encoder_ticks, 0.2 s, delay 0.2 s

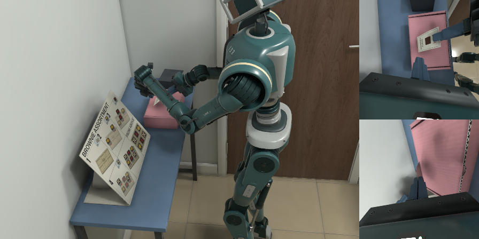R joints -2 23 -27 121 -6 -58 -59, 469 -152 134, 82 12 -57, -56 -9 -82, 0. L joints 39 -10 -25 76 31 -94 114, 518 -75 171, 9 -49 -87, -97 15 -19, 0. Torso joints 493. Base. Camera -104 1393 1273, 25 -74 -62, -96 -27 -6
2025,2307,1746,3428,1980,1386,1371,0,2490,1929,1758,2910,2404,977,3346,0,493,0,0,2048

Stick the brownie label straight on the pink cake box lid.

2024,2307,1746,3428,1980,1387,1371,4,2507,1903,1798,2795,2507,1052,3387,0,493,0,0,2048
